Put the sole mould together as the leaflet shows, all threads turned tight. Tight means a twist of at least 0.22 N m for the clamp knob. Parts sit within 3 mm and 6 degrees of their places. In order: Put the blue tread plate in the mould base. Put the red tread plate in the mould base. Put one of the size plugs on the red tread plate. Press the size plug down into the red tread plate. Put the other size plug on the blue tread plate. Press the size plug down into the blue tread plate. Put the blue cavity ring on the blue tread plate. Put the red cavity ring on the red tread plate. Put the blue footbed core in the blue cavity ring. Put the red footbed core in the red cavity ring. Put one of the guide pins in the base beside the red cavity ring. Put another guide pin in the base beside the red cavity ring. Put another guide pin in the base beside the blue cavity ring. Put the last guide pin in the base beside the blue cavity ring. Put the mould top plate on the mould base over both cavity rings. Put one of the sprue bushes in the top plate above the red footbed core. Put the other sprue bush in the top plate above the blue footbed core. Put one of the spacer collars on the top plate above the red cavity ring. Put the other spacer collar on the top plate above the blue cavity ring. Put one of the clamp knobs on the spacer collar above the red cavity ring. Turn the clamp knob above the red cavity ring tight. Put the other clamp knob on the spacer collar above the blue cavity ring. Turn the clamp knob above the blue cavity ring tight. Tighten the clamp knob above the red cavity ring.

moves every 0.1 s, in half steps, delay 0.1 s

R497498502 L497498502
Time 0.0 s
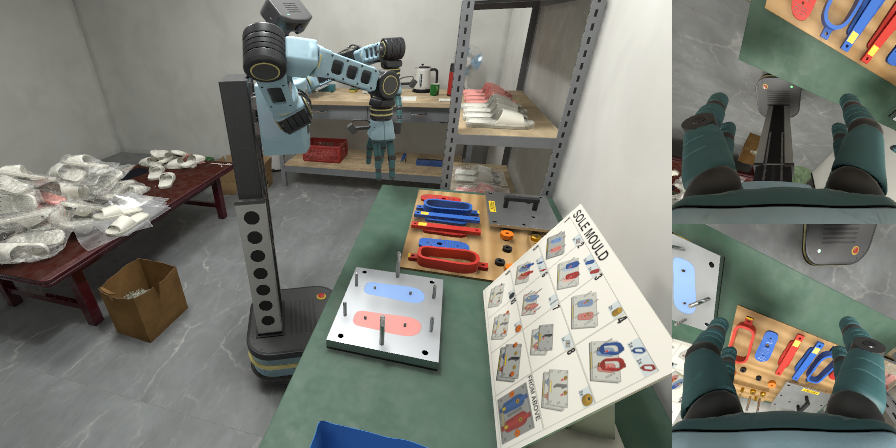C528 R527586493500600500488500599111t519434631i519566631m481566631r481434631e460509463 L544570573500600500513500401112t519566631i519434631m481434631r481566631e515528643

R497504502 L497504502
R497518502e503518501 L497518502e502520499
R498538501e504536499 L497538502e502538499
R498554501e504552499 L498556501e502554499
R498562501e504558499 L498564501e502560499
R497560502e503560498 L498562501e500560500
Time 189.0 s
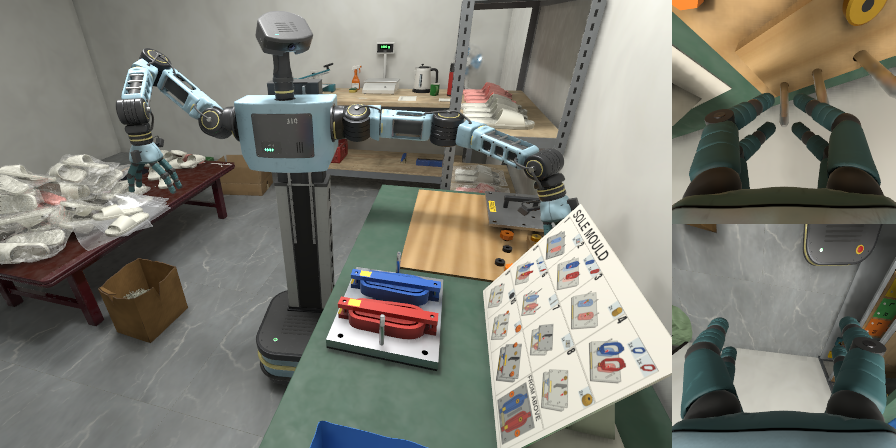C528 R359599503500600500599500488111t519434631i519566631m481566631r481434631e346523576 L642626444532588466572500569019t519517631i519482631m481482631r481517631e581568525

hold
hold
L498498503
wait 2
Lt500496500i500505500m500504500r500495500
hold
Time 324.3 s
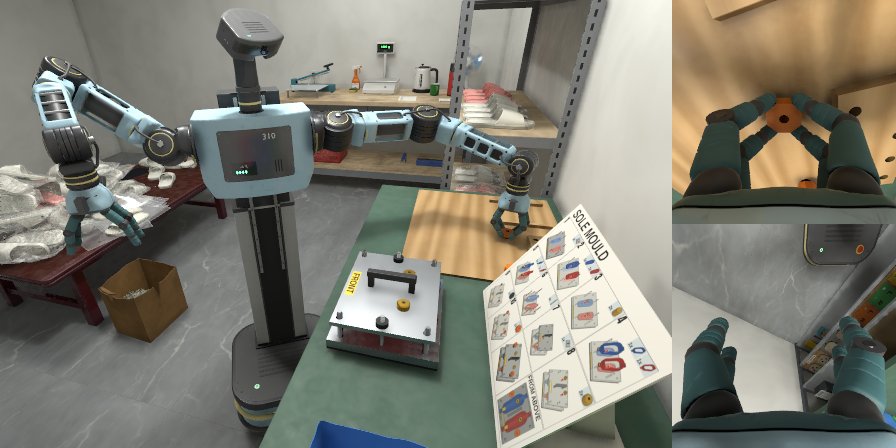C528 R367599424500600500597500524111t519434631i519566631m481566631r481434631e329523487 L626639490500600500584500446014t519515629i519485630m481486630r481514630e564565531

L474370472500490500500
L456364453500484500500e498492514
L435380429500476500500
L418404406500470500500
L403436390501464502500
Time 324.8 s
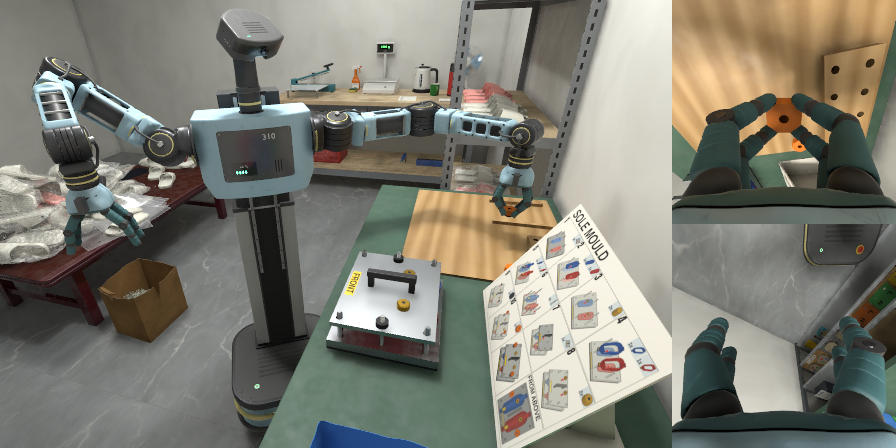C528 R367599424500600500597500524111t519434631i519566631m481566631r481434631e329523487 L620616482500600500589500454014t519515629i519485630m481486630r481514630e563563534

L395464379501462502500
L390484375501460502500
L387494372500460500500
L387498372498458501500
L387500372498460501500
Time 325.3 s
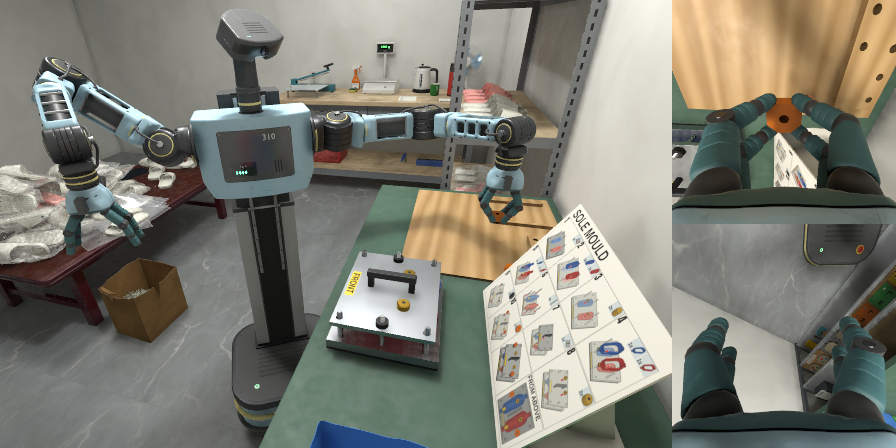C528 R367599424500600500597500524111t519434631i519566631m481566631r481434631e329523487 L600609458501600501598500478014t519515629i519485630m481486630r481514630e565564527

L388500374498460501500
L387498375498460501500
L387498375498458501500e492510398
L384498377498458501500e483508389
L383498380500458500500
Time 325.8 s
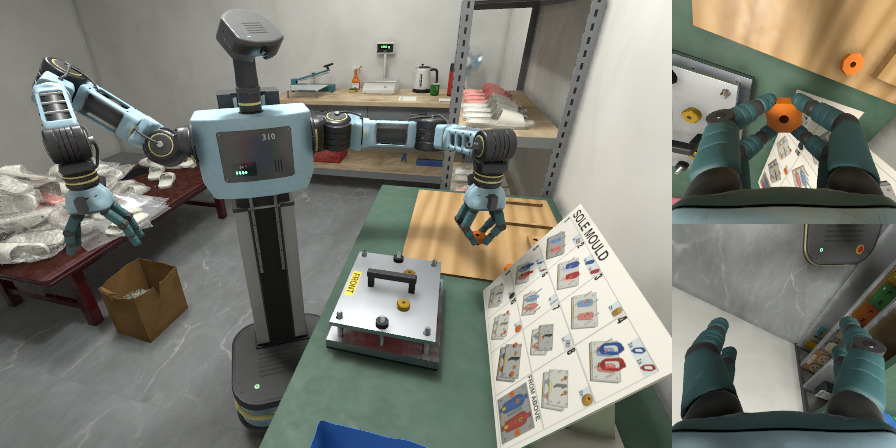C528 R367599424500600500597500524111t519434631i519566631m481566631r481434631e329523487 L578610433500600501600500507014t519515629i519485630m481486630r481514630e566568509

L382498381500460500500
L379500384498460501500
L377498388497460500500
L373498393497460500500
L368498400497460500500
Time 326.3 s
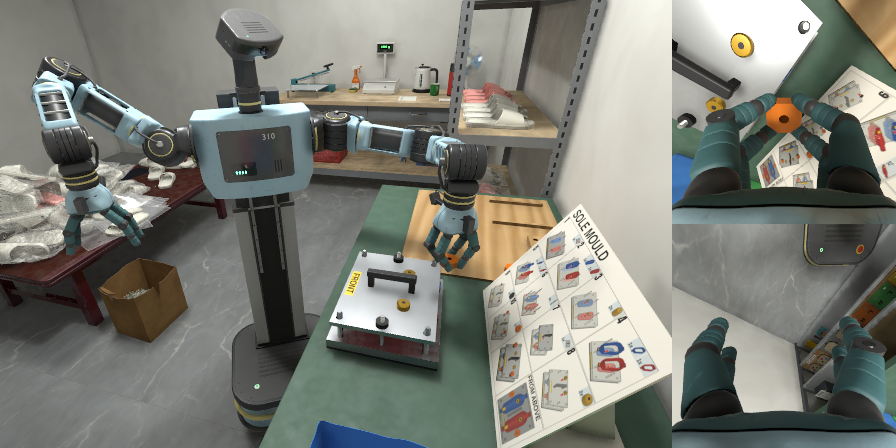C528 R367599424500600500597500524111t519434631i519566631m481566631r481434631e329523487 L554610409500600501594500534014t519515629i519485630m481486630r481514630e559570486

L364500405497460500500
L361502410497460500500
L368510417500462500500
L383520429500466500500
L409528446498474501500
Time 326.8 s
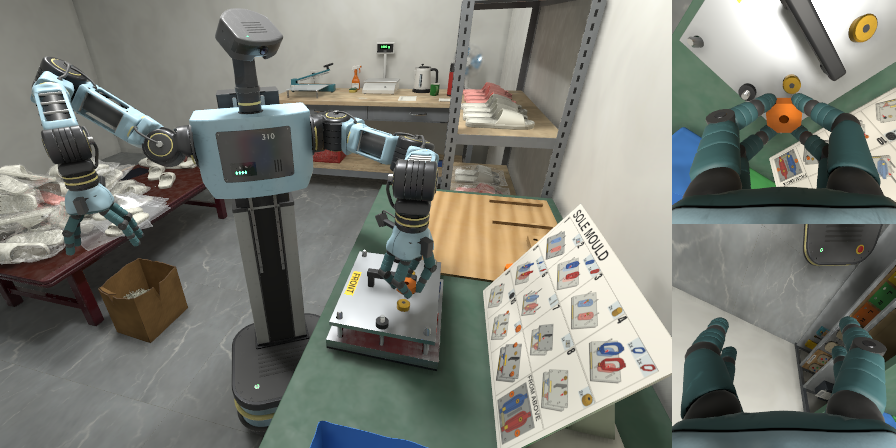C528 R366600424500600500597500524111t519434631i519566631m481566631r481434631e329523487 L528611390500600501582499558014t519515629i519485630m481486630r481514630e544570465

L439532466497484500500
L468528484497490500500
hold
L497508500
L501502502498500501500
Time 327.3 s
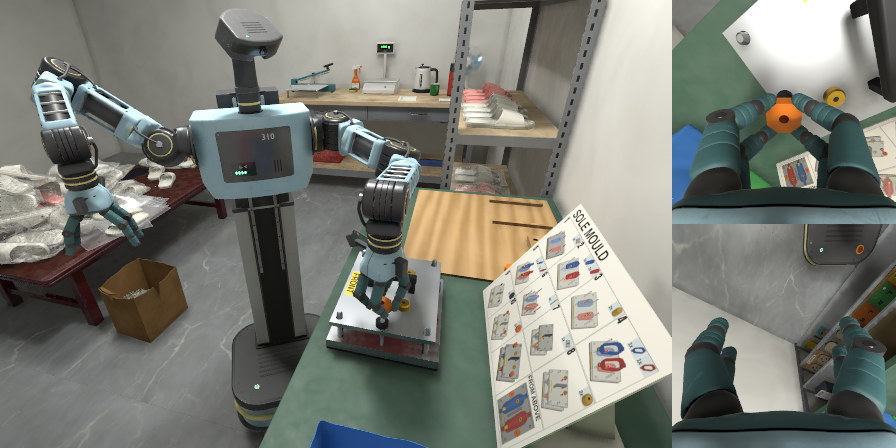C528 R366600424500600500597500524111t519434631i519566631m481566631r481434631e329523487 L518616384500600501575499566014t519515629i519485630m481486630r481514630e534571458

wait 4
L502498503
L504498505
Lt499484493i501528484m501528485r501471483
hold
hold
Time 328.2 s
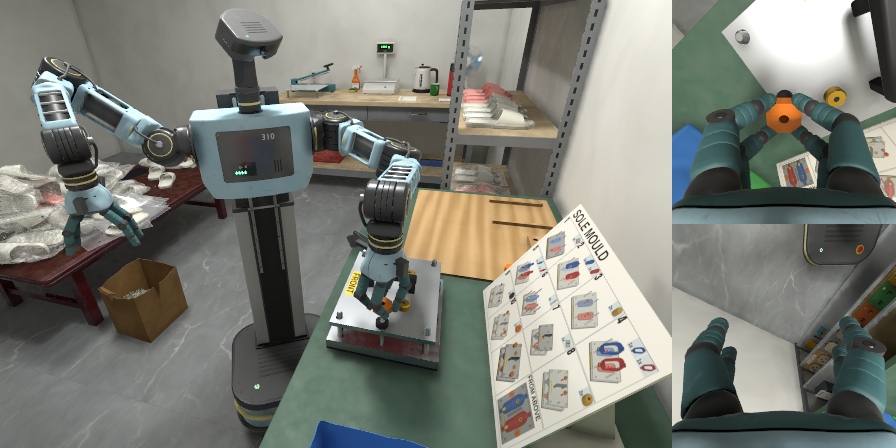C528 R366600424500600500597500524111t519434631i519566631m481566631r481434631e329523487 L518616384500600500575500566014t519515629i519485630m481486630r481514630e534571458

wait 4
L500500503500498500500
L500500503500492500500
L501502502500484500500
L502504503500474500500
L502504503500470500500
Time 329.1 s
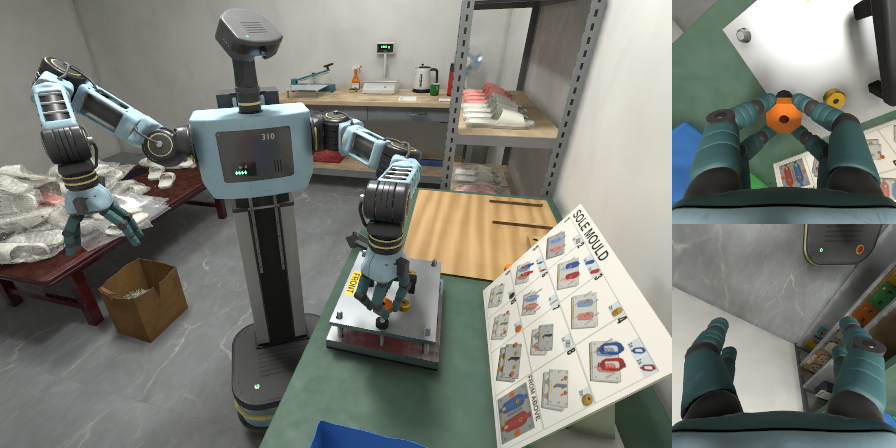C528 R366600424500600500597500524111t519434631i519566631m481566631r481434631e329523487 L518616384500600500572500569014t519515630i519485630m481486630r481514630e534571458

L502504503500470500500
L501504502500474500500
L501504502500482500500i501528484m501528485r501471483
L500506503500488500500i501528484m501528485r501471483
L500508503i501528484m501528485r501471483
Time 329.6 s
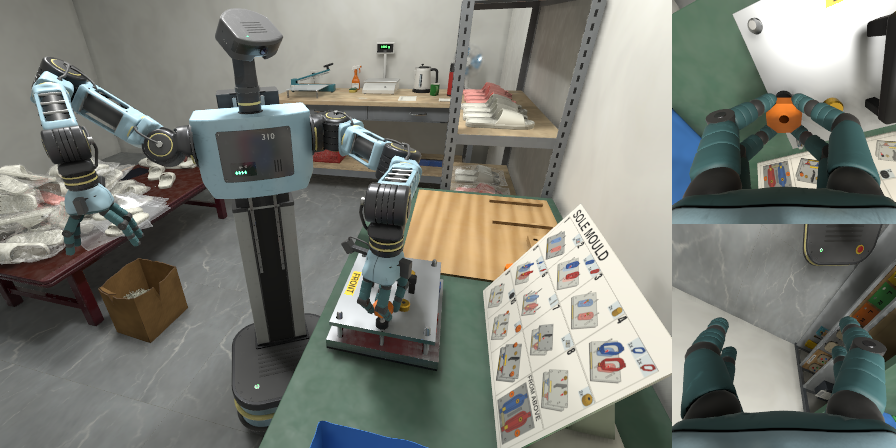C528 R366600424500600500597500524111t519434631i519566631m481566631r481434631e329523487 L518617384500600500559500581014t519515630i519485630m481486630r481514630e534572458

L500512503i501528484m501528485r501471483
L500514503i501528484m501528485r501471483
L500514503i501528484m501528485r501471483
L501512504i501528484m501528485r501471483
L502510503i501528484m501528485r501471483
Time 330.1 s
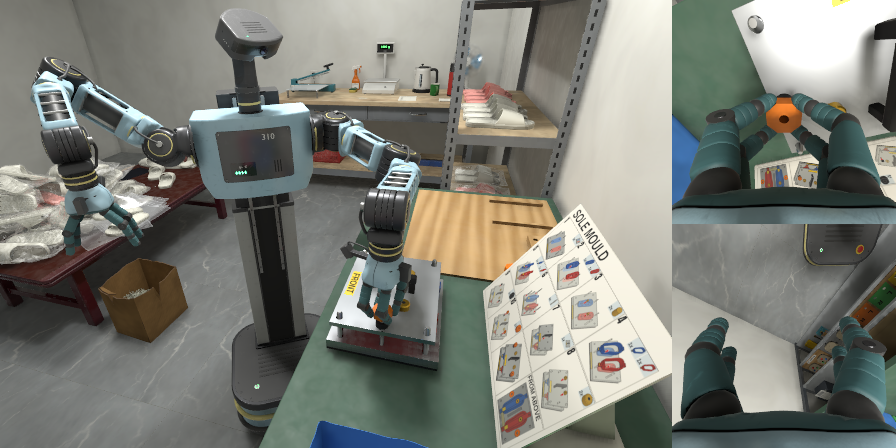C528 R366600424500600500597500524111t519434631i519566631m481566631r481434631e329523487 L518620384500600500557500582014t519515629i519485630m481486630r481514630e534573458

Li501528484m501528485r501471483
L500498503i501528484m501528485r501471483
Li501528484m501528485r501471483
Li501528484m501528485r501471483
Li501528484m501528485r501471483
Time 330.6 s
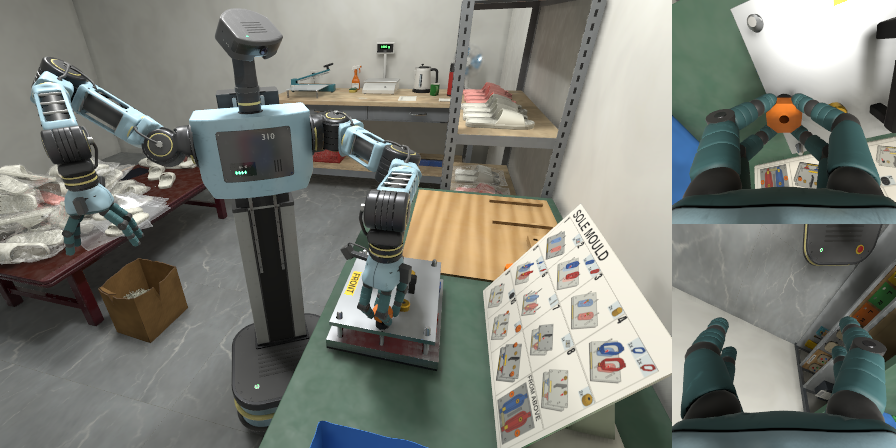C528 R366600424500600500597500524111t519434631i519566631m481566631r481434631e329523487 L518620384500600500557500582014t519515630i519485630m481486630r481514630e534573458

Li501528484m501528485r501471483
Li501528484m502528485r501471483
L501498504500508500500i502528484m502528485r501471483
L501500504500546500500i502528484m502528485r502471483
L501500504500590500500i502528484m502528485r502471483
L501502504500626500500i502528484m502528485r502471483
L501502504500642500500i502528484m502528485r502471483
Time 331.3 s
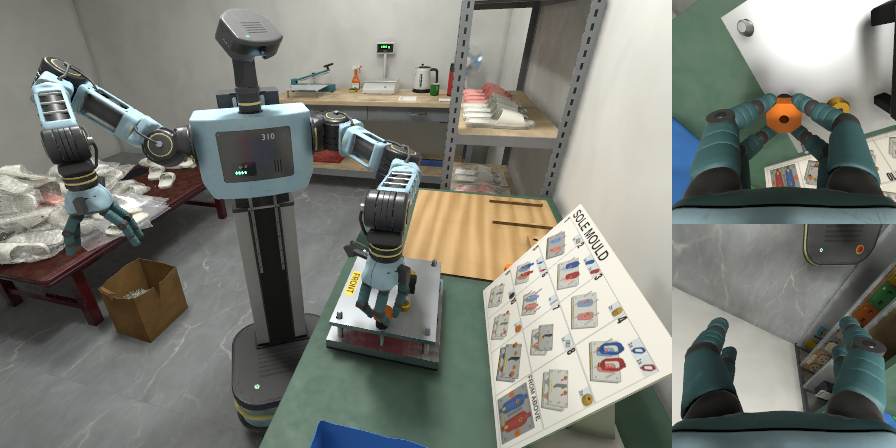C528 R366600424500600500597500524111t519434631i519566631m481566631r481434631e329523487 L518620384500600500572500570014t519515629i519485630m481486630r481514630e534573459

L501502504500648500500i502528484m502528485r502471483
L501500504500650500500i502528484m502528485r502471483
L501500504500650500500i502528484m502528485r502471483
L502502503500650500500i502528484m502528485r502471483
L502500503500650500500i502528484m502528485r502471483
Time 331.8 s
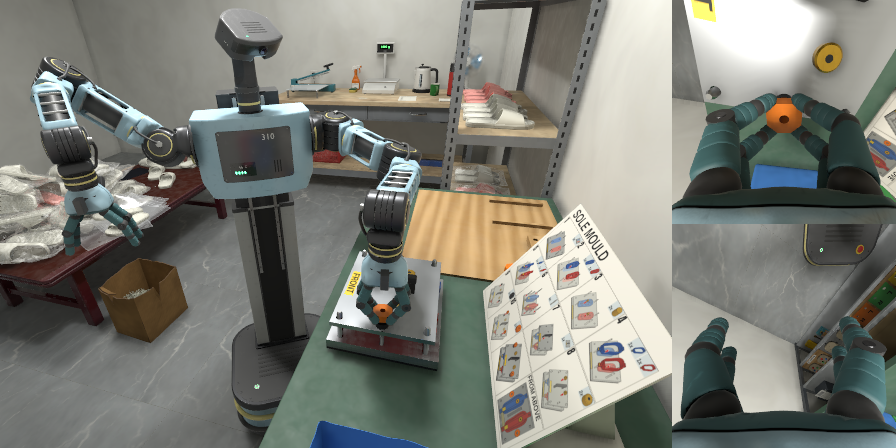C528 R366600424500600500597500524111t519434631i519566631m481566631r481434631e329523487 L518620384500600500598500479014t519515629i519485630m481486630r481514630e535572459

L502500503500650500500i502528484m502528485r502471483
L502502503500650500500i502528484m502528485r502471483
L502502503500650500500i502528484m502528485r502471483
L502500503500650500500i502528484m502528485r502471483
L502502503500650500500i502528484m502528485r502471483
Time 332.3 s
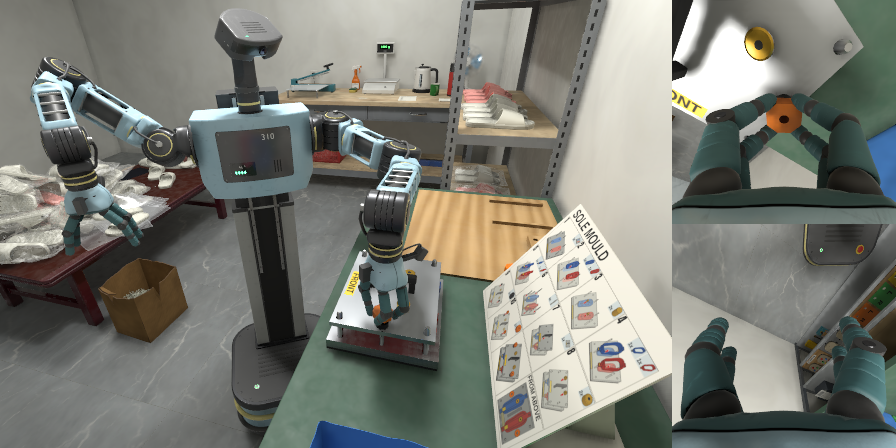C528 R366600424500600500597500524111t519434631i519566631m481566631r481434631e329523487 L518620384500600500533500405014t519515629i519485630m481486630r481514630e535571459

L502502503500650500500i502528484m502528485r502471483
L502500503498650501500i502528484m502528485r502471483
L502500503498650501500i502528484m502528485r502471483
L501500502498650501500i502528484m502528485r502471483
L501502502500650500500i502528484m502528485r502471483
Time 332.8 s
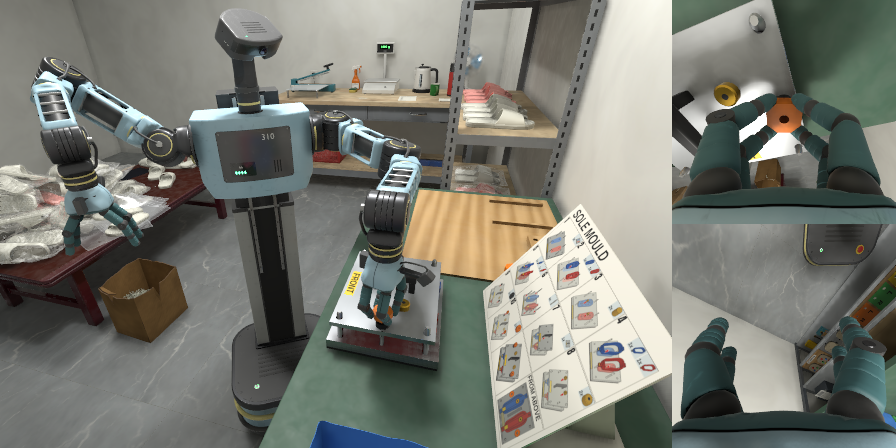C528 R366600424500600500597500524111t519434631i519566631m481566631r481434631e329523487 L518620384500600500436500423014t519515629i519485630m481486630r481514630e535570459

L501500502500650500500i502528484m502528485r502471483
L501500502498650501500i502528484m502528485r502471483
L501502502498650501500i502528484m502528485r502471483
L501500502498650501500i502528484m502528485r502471483
L501500502500650500500i502528484m502528485r502471483
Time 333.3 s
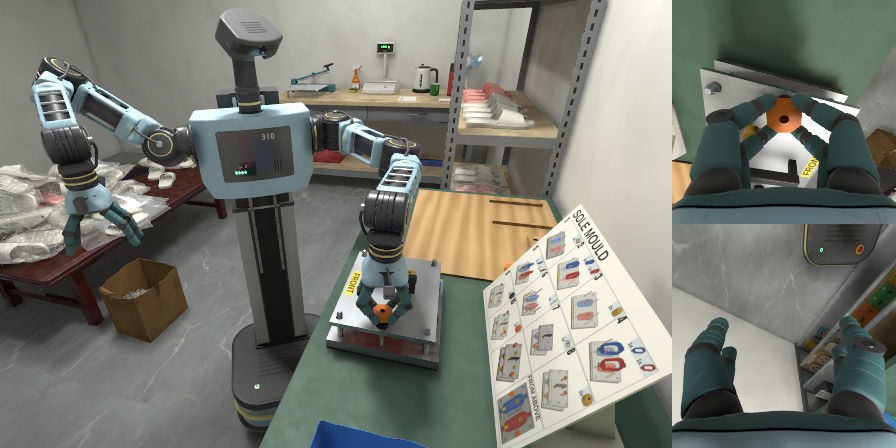C528 R366600424500600500597500524111t519434631i519566631m481566631r481434631e329523487 L518620384500600500401500514014t519515629i519485630m481486630r481514630e535569459

L501502502500650500500i502528484m502528485r502471483
L501502502500652500500i502528484m502528485r502471483
L501500502500652500500i502528484m502528485r502471483
L500500503501644502500i502528484m502528485r502471483
L500500503501604502500i502528484m502528485r502470483
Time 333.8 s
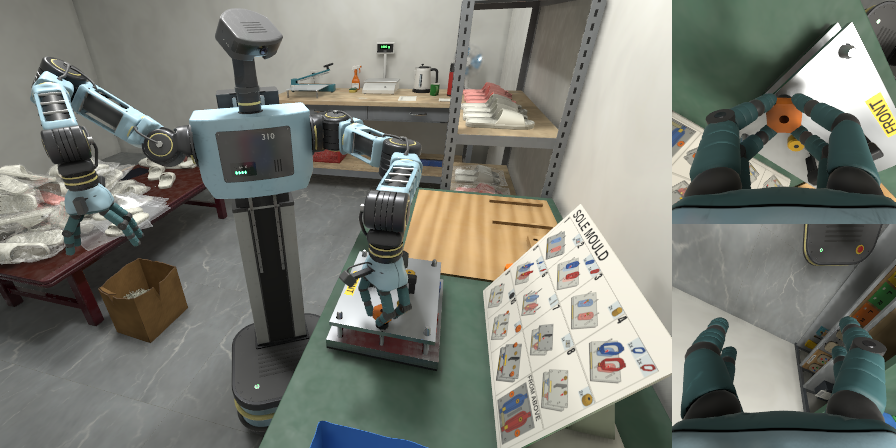C528 R366600424500600500597500524111t519434631i519566631m481566631r481434631e329523487 L518621384500600500461500592014t519515629i519485630m481486630r481514630e535569459

L500500503501560502500i502528484m502528485r502470483
Li502528484m502528485r502471483
Li502528484m502528485r502471483
Li502528484m502528485r502471483
Li502528484m502528485r502470483
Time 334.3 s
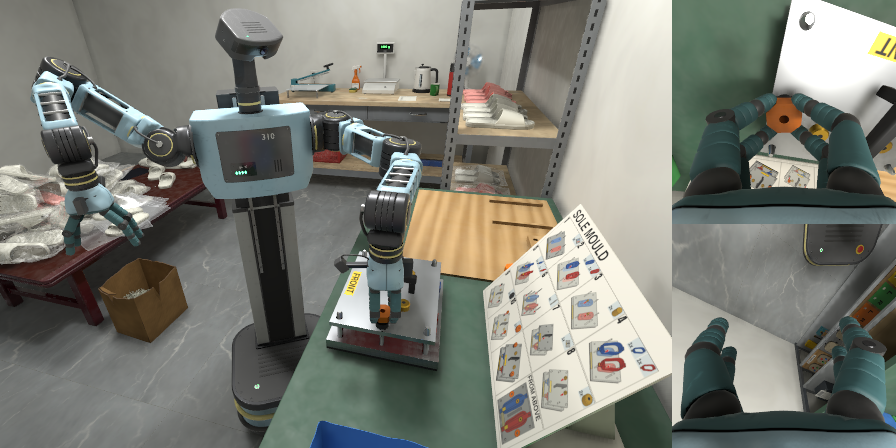C528 R366600424500600500597500524111t519434631i519566631m481566631r481434631e329523487 L518621384500600501506500600014t519515629i519485630m481486630r481514630e535568459

L500500503500496500500t499492497i501515493m501515494r501484493
L500500503500492500500t500501500i500501500m500501500r500501500
L500500503500486500500t500502500i500498500m500498500r500502500
L500500503500482500500t500504500i500496500m500496500r500504500
L500500503500460500500t500505500i500494500m500493500r500507500
L500500503500426500500t500507501i500493500m500492500r500508500
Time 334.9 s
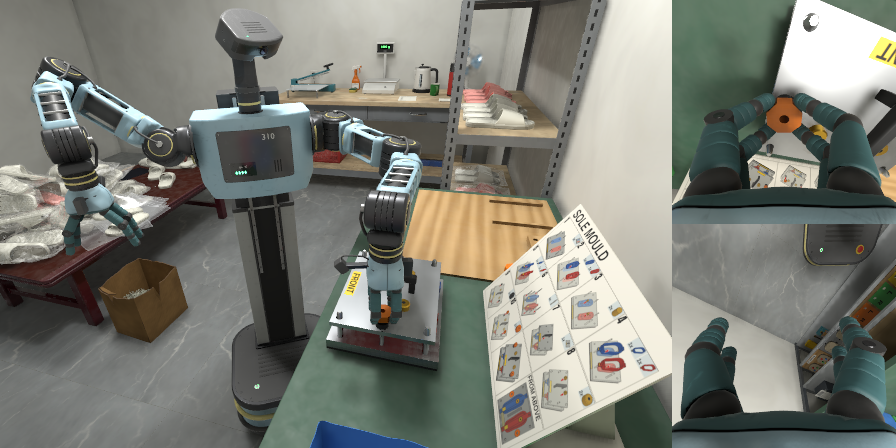C528 R366600424500600500597500524111t519434631i519566631m481566631r481434631e329523487 L518620384500600501500499600019t519518630i519483630m481484631r481517631e535568459

L501500502500392500500t500504501i500494501m500492500
L502500503500370500500i500497501m500497500r500503500
L502498503500360500500
L502498503499358498500
L501498502499358498500i500501500
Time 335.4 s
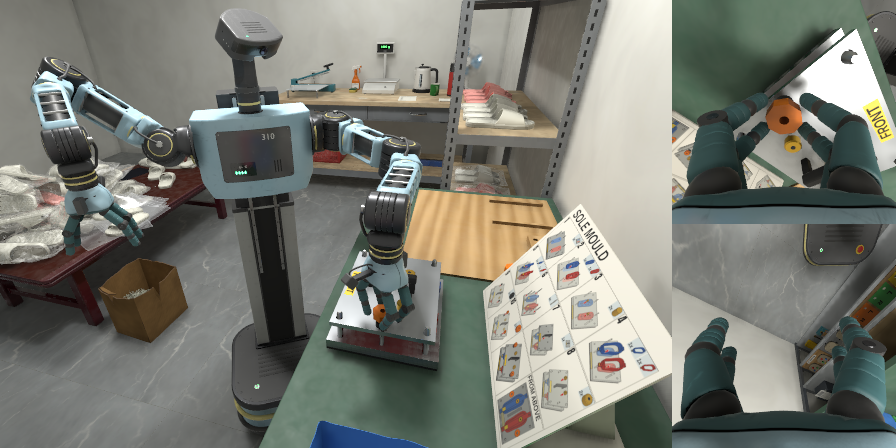C528 R366600424500600500597500524111t519434631i519566631m481566631r481434631e329523487 L518621384500600501438499578032t519523631i519476631m481476631r481524631e535569459

L500498503499358498500
L500498503500358500500
L500498503500358500500
L501500504500358500500
L500500503500358500500
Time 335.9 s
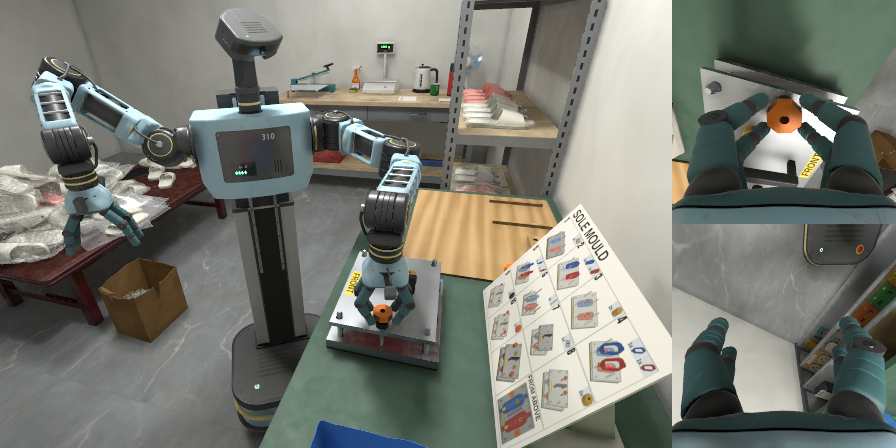C528 R366600424500600500597500524111t519434631i519566631m481566631r481434631e329523487 L518621384500600500400500493031t519523631i519476631m481476631r481524631e535569459

L500500503500358500500
L501500502500356500500
L501500502500356500500
L501498502500358500500
L500498503502358499500
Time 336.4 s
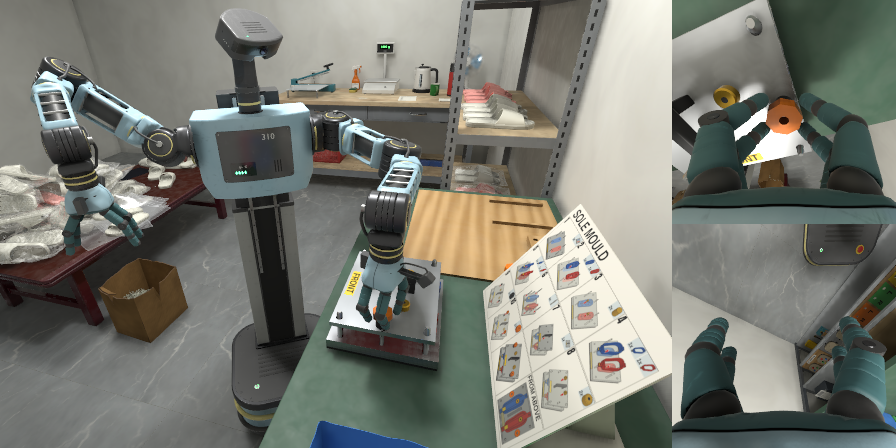C528 R366600424500600500597500524111t519434631i519566631m481566631r481434631e329523487 L518621384499600500450500413031t519523631i519476631m481476631r481524631e535570459

L501498504502358499500
L500500503502358499500
L500500503500358500500
L500498503500358500500
L502498503500358500500
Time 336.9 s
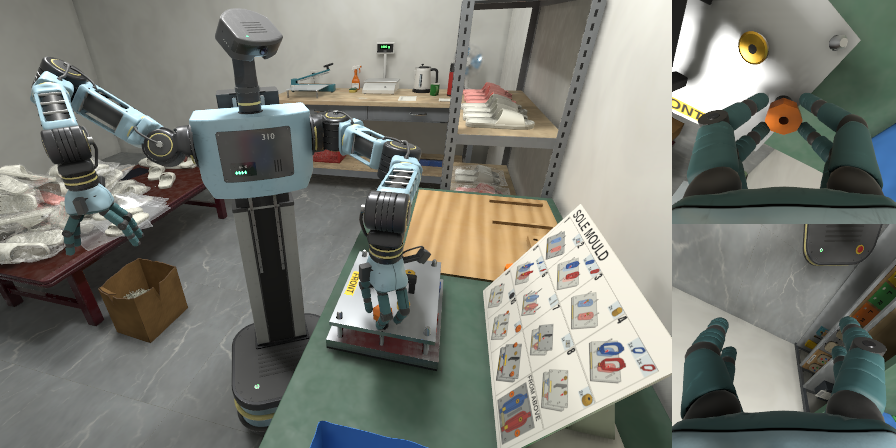C528 R366600424500600500597500524111t519434631i519566631m481566631r481434631e329523487 L518621384500600501534501406031t519523631i519476631m481476631r481524631e535571459

L502498503500358500500
L502500503502356499500
L500500503502356499500
L500500503500358500500
L500498503500358500500
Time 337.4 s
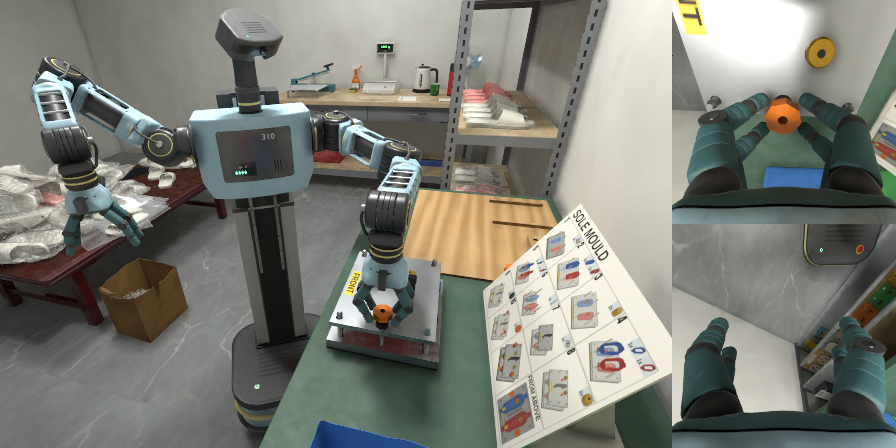C528 R366600424500600500597500524111t519434631i519566631m481566631r481434631e329523487 L519621384500600500597500476031t519523631i519476631m481476631r481524631e535572459

L501498502500358500500
L501498502500380500500
L500500503500422500500
hold
hold
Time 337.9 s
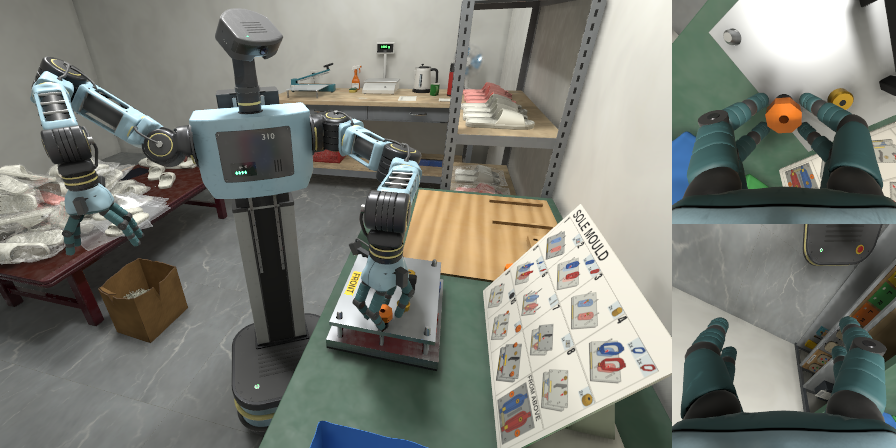C528 R366600424500600500597500524111t519434631i519566631m481566631r481434631e329523487 L518621384500600500575500566031t519523631i519476631m481476631r481524631e534572459

hold
hold
L501498502500506500500t499496500i500505500m500504500r500496500
L501498502500512500500
L501498502500514500500t500496500i500505500m500504500r500496500
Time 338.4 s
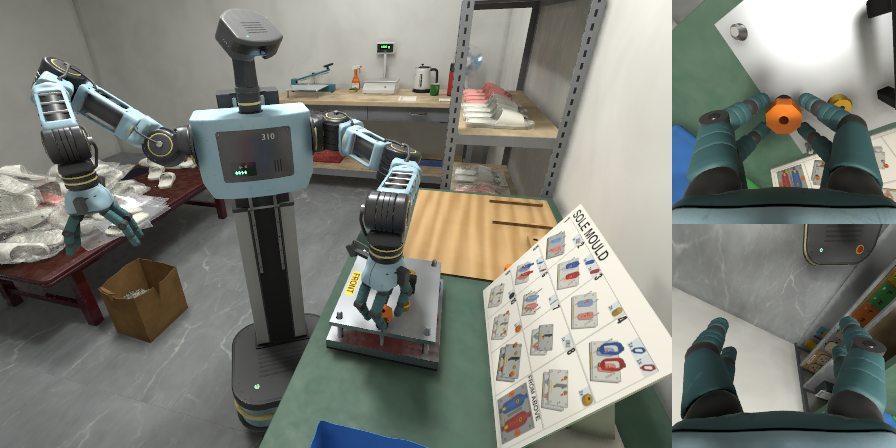C528 R366600424500600500597500524111t519434631i519566631m481566631r481434631e329523487 L518621384500600500572500569027t519522631i519478631m481478631r481523631e535573459

L501498504500514500500t500496500i500505500m500504500r500496500
L501498504500514500500t500496500i500505500m500504500r500496500
L501498504500514500500t500496500i500505500m500504500r500496500
L501500502500512500500t500501500i500500499m500504500r500496500
L501500502500520500500t500499500i500502499m500501500r500500501
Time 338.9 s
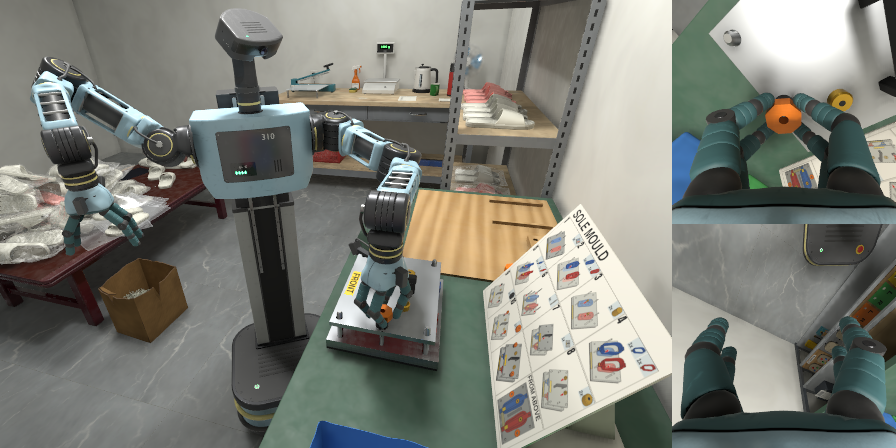C528 R366600424500600500597500524111t519434631i519566631m481566631r481434631e329523487 L518621384500600501578500563019t519517631i519482632m481482631r481518631e534572459

L501500502498554501500t500492497i500515495m500511496r500489496
L502500503498596501500t500485494i500524490m500520491r500479491
L502498503498628501500t500485494i500525489m500521490r500477489
L502498503500644500500t500485494i500525488m500521490r500478489
L501498502500650500500t499484493i500528486m500524488r500476487
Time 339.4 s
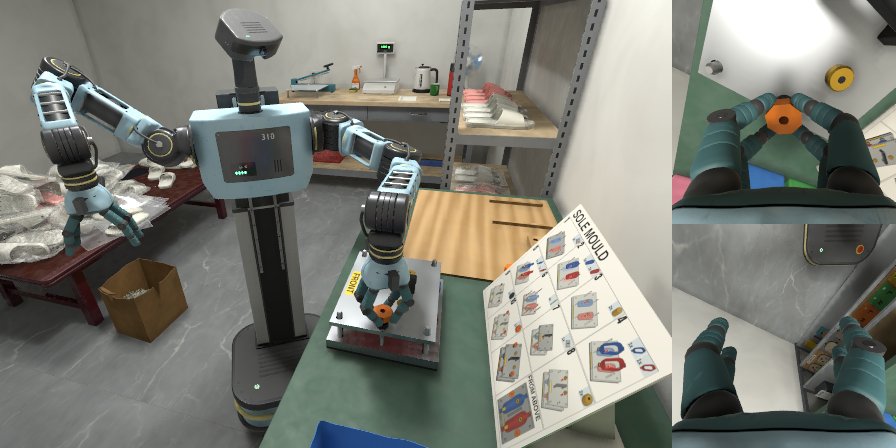C528 R366600424500600500597500524111t519434631i519566631m481566631r481434631e329523487 L518621384499600500599501515014t519514630i519484631m481485630r481515630e535572459

L500498503500652500500t499483492i500531483m500527486r500473485
L500498503498652501500t499482492i500532482m500528485r500472485
L502498503498652501500
L502498503498652501500m500527485
L502498503497652500500
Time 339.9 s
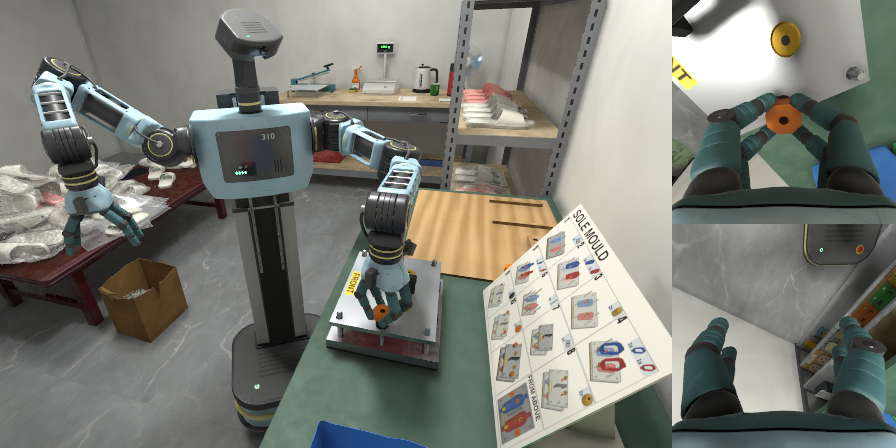C528 R366600424500600500597500524111t519434631i519566631m481566631r481434631e329523487 L518621384499600501564501423013t519514630i519485631m481486630r481515630e535571459

L502498503498652501500
L502498503498654501500
L502498503498654501500
L502498503498652501500
L501498502498652501500
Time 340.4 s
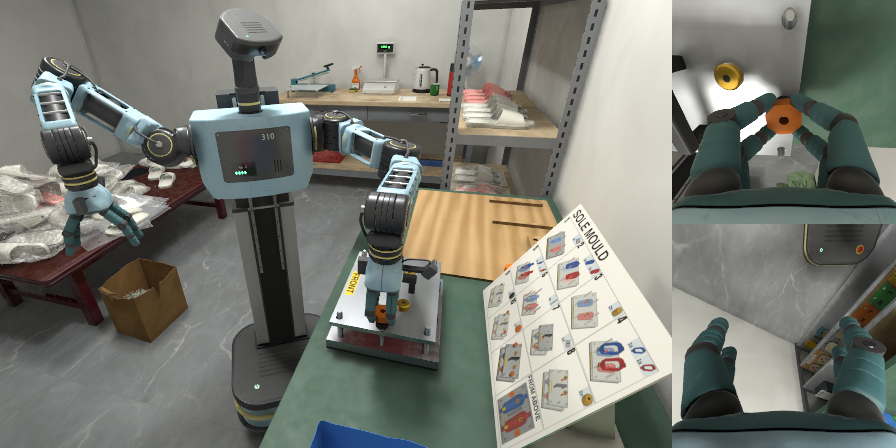C528 R366600424500600500597500524111t519434631i519566631m481566631r481434631e329523487 L518621384500600501466500406013t519514630i519485631m481486630r481515630e535570459

L501498502498652501500
L501498502498652501500
L502498503498652501500
L502498503500652500500
L501498502500652500500
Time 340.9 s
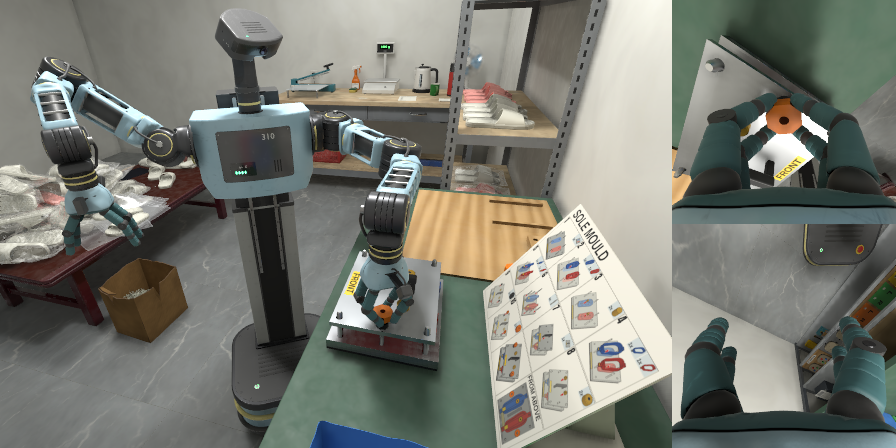C528 R366600424500600500597500524111t519434631i519566631m481566631r481434631e329523487 L518621384500600500402500481013t519514630i519485631m481486630r481515630e535570459

L501498502500652500500
L501498502501652502500
L501498502501654502500
L501498502500654500500
L501498502498652501500
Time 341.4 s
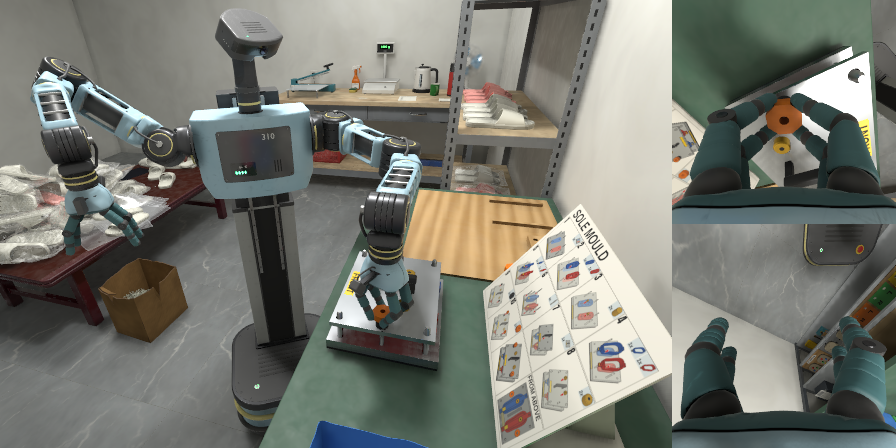C528 R366600424500600500597500524111t519434631i519566631m481566631r481434631e329523487 L518621384500600500434500575013t519514630i519485631m481486630r481515630e535569459

L502498503498644501500r501471484
L502498503500606500500
L501498502500562500500
hold
hold
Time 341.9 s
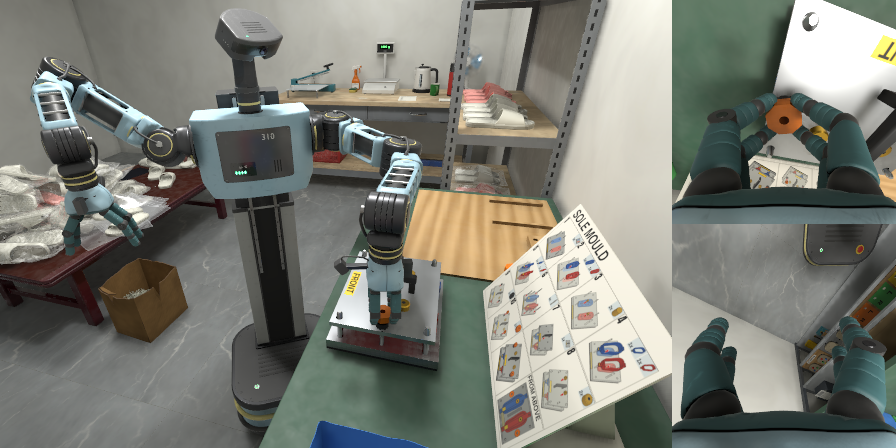C528 R366600424500600500597500524111t519434631i519566631m481566631r481434631e329523487 L518621384500600500505500600013t519514630i519485631m481486630r481515630e536569459

hold
hold
L500496503500494500500t500491496i500516493m500514494r500484493
L500496503500488500500t500499500i500499500m500499500r500499500
L500496503500482500500t500502500i500498500m500498500r500502500
L501496504500474500500t500504500i500496500m500496500r500504500
